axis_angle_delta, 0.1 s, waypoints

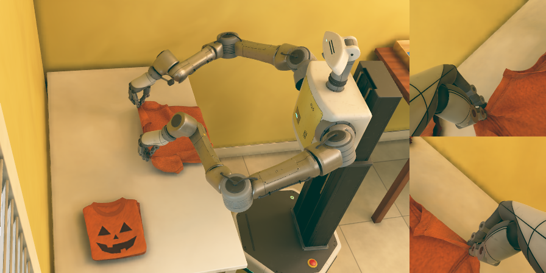R 744 -297 861, 7 2 -100, 97 24 7, 0, tips 17 43 134, 26 53 135, 8 51 135, -11 52 132. L 721 -10 861, 7 0 -100, -99 13 -7, 0, tips 17 -42 135, 26 -54 136, 4 -50 135, -11 -51 132. Base. Camera 857 1284 2365, -18 -66 -72, -98 14 12

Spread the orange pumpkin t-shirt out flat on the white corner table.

right position: 5.6 0.5 -2.1; rotation: -0.04 -0.54 -0.84 3.1; thumb: 0.4 3.6 -2.0; index: -0.7 -2.1 -1.1; middle: -0.3 -1.2 -0.6; ring: 0.0 0.1 0.0
left position: 5.6 0.4 -2.0; rotation: -0.36 -0.84 0.41 0.6; thumb: 0.5 -3.9 -2.0; index: -0.7 2.3 -1.2; middle: 0.1 1.0 -0.6; ring: 0.0 -0.1 0.0
base: -0.1 0.0 0.0
